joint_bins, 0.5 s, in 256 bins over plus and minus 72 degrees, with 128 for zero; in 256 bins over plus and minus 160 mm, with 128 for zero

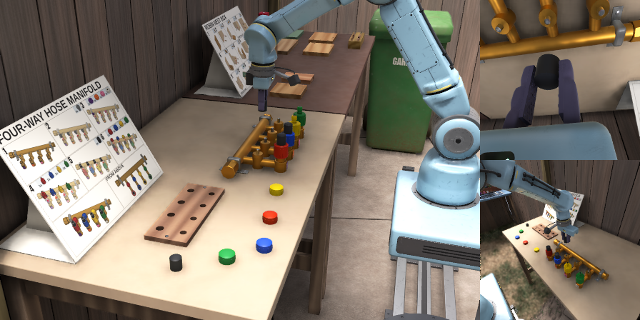R joints 0 26 -5 98 -15 65 -27, 565 -27 160, 1 0 -100, -7 100 0, 24. Torso joints 493. Camera 204 1311 662, 27 -86 -44, -95 -30 0

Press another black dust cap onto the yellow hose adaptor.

142 119 124 149 133 114 119 45 128
